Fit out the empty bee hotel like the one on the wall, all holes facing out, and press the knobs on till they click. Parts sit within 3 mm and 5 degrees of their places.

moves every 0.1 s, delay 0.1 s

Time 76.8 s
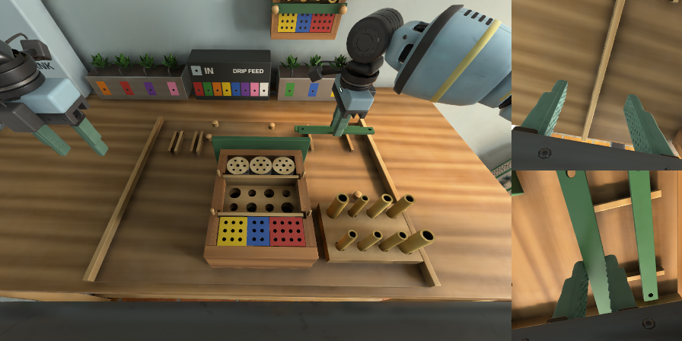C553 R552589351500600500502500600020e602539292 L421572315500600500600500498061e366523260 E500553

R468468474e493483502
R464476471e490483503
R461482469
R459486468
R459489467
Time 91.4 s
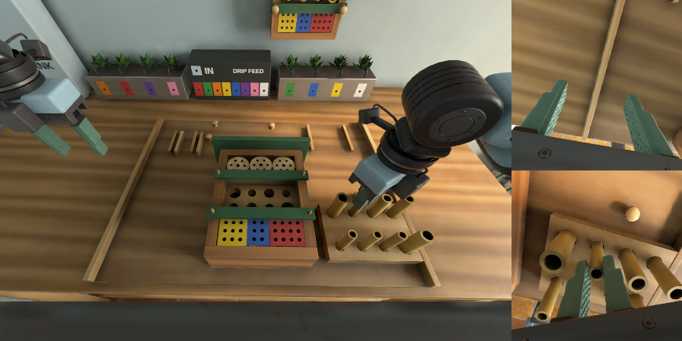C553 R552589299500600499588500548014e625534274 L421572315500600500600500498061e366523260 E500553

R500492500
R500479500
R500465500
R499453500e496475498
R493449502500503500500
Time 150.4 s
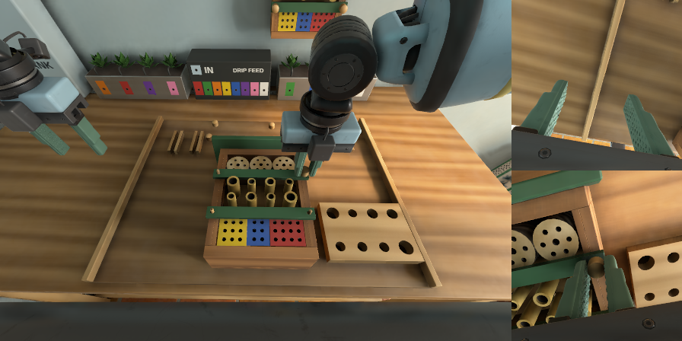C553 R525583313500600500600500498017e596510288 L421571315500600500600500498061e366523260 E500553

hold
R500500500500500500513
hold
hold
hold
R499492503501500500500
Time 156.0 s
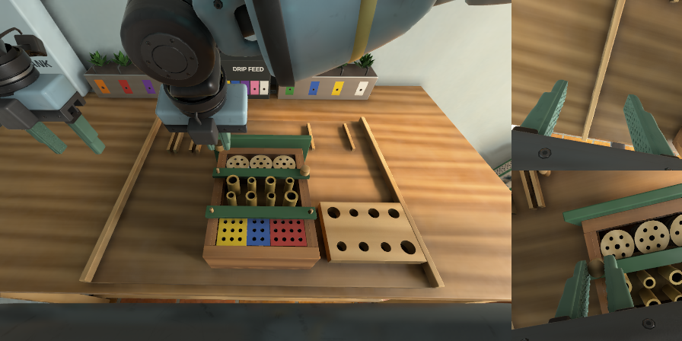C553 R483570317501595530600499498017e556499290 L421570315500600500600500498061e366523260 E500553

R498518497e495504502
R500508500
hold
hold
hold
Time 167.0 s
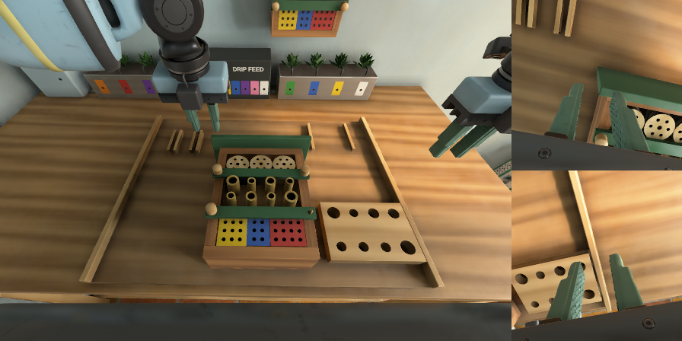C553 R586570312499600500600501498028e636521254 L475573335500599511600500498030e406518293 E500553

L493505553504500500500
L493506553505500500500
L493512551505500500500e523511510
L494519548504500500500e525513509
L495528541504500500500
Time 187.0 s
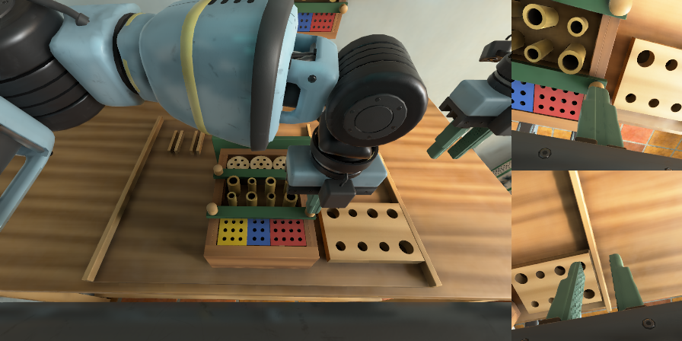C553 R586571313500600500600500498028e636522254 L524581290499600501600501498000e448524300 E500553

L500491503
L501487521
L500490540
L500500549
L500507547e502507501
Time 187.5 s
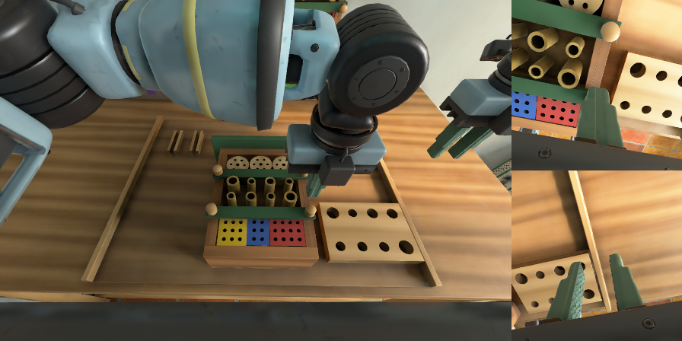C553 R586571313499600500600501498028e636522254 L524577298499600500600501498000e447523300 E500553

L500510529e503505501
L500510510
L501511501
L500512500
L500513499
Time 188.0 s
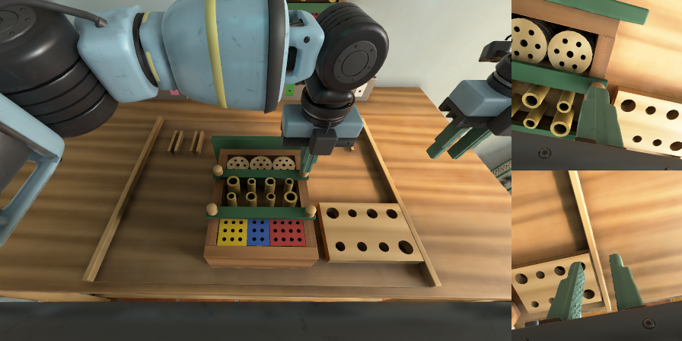C553 R586571313500600500600500498028e636522254 L524581312499600500600501498000e448527300 E500553

hold
hold
hold
L501501499
L497491499
L480488500
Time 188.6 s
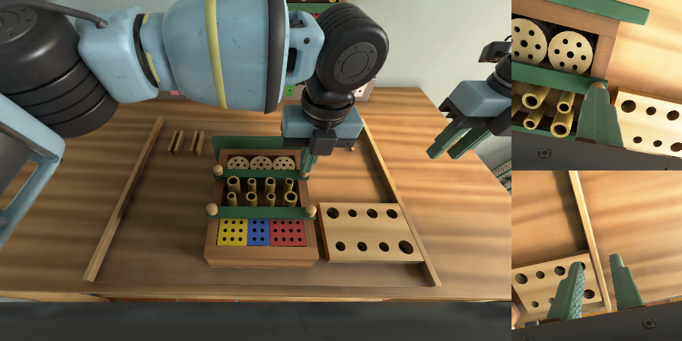C553 R586571313499600500600501498028e636522254 L524580311499600500600501498000e448527300 E500553

L460490500e459492501
L450496500e451495500
L448499500e448498497
L450500501
L450503501
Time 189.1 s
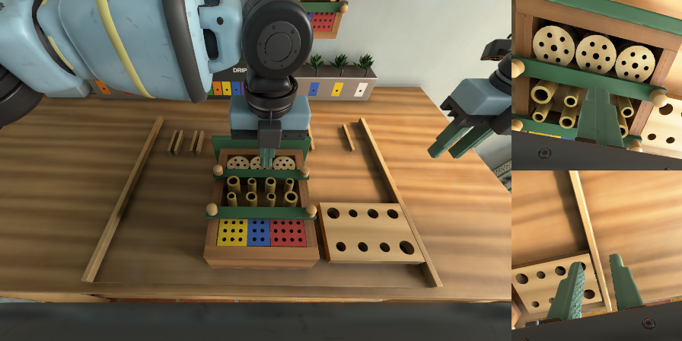C553 R586570313499600500600501498028e636521254 L502577311499600500600501498000e429523300 E500553

L450504501
L453506500
L471507500
L490509500
L500512500
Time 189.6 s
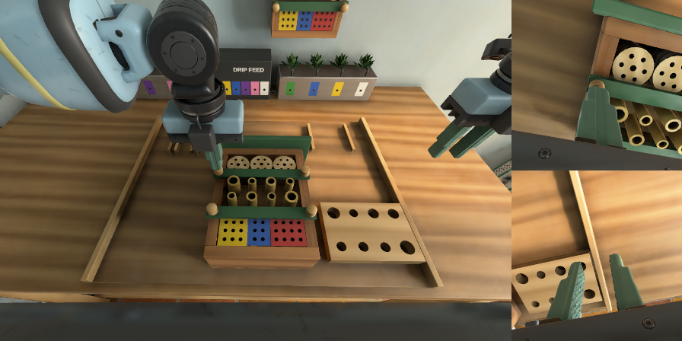C553 R586570313499600500600501498028e636522254 L481579312500600500600500498000e406527295 E500553

L501512500e501503501
L501512500e502503501
Le501503501
hold
hold
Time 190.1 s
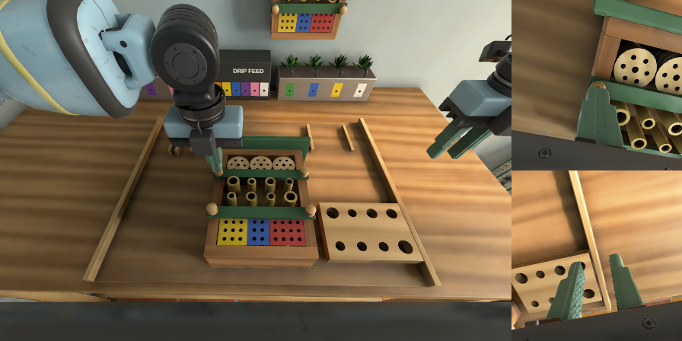C553 R586571313500600500600500498028e636522254 L481581312499600501600501498000e406527296 E500553

L501501500
L501491497
L501488480
L500490460
L500499450
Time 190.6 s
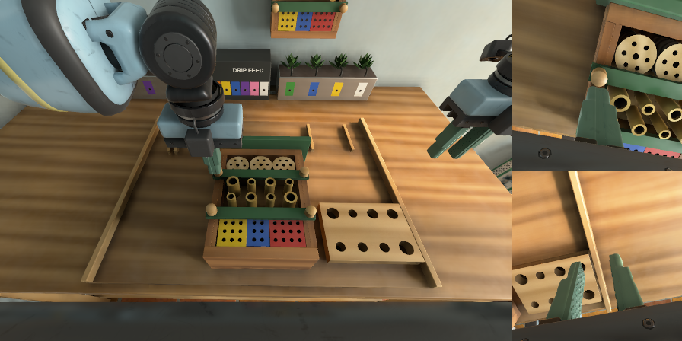C553 R586571313499600500600501498028e635522254 L481578306499600500600501498000e405526294 E500553

L500506453e496497498
L500509472e497498499
L500510490
L500511499
L500512500
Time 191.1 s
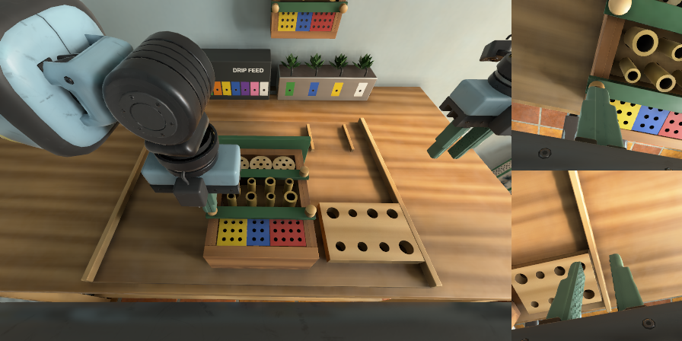C553 R586571313499600500600501498028e636522254 L481580291499600501600501498000e404525294 E500553

L500513500
hold
L500512500499500500500
hold
L500510500499500500540
L500500500
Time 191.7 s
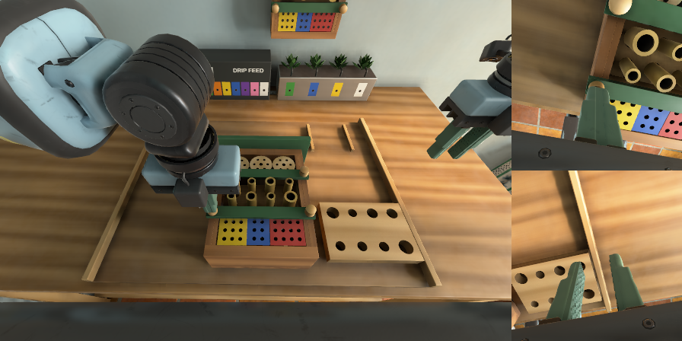C553 R586571313499600500600501498028e636522254 L481581291500600501600500498000e404525294 E500553

L498490501
L489485506
L477485509
L466487513
L459487516
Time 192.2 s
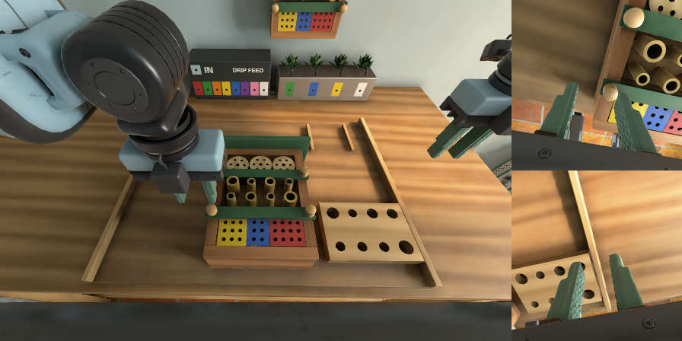C553 R586571313499600500600501498028e635522254 L474575293499600500600501498040e399524291 E500553

L456487518e464500475
L456489518e466501474
L456492518e470504475
L455495518e473508476
L454497518e475507475
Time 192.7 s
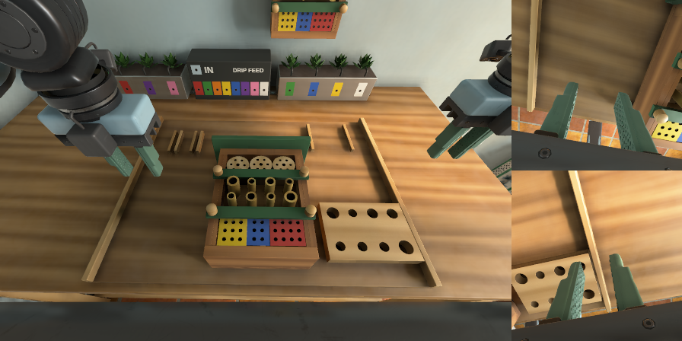C553 R586571313499600500600501498028e636522254 L451569303500600500600500498040e380525278 E500553

L455501517e477509476
L455502518e481508478
L456504518e484507480
L461505516
L470504512
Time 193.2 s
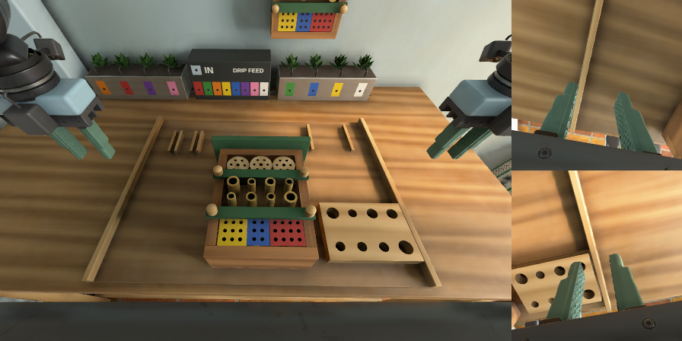C553 R586571313499600500600501498028e636522254 L427570313500600500600500498040e369530266 E500553

L483503506
hold
hold
hold
hold
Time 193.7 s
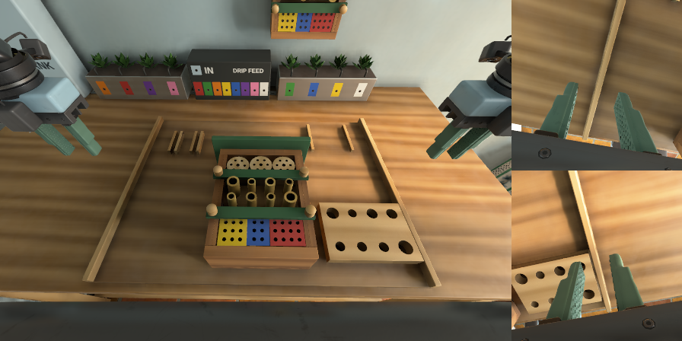C553 R586571313499600500600501498028e636522254 L421571315500600500600500498040e366531262 E500553

hold
hold
hold
hold
hold
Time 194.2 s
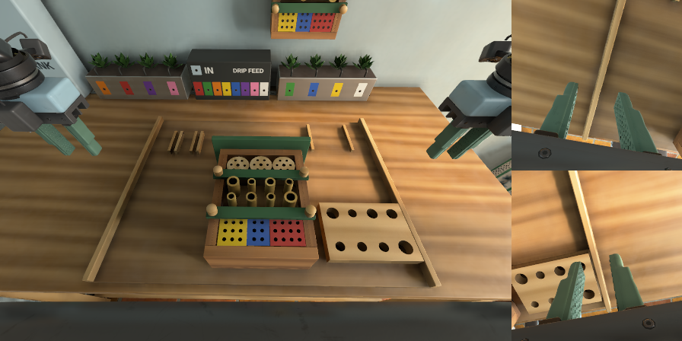C553 R586571313499600500600501498028e636522254 L421571315500600500600500498040e366531263 E500553

hold
hold
hold
hold
hold
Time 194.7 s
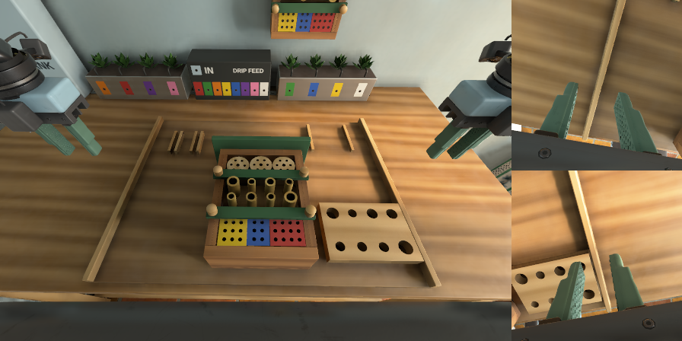C553 R586571313499600500600501498028e636522254 L421571315500600500600500498040e366531263 E500553

done
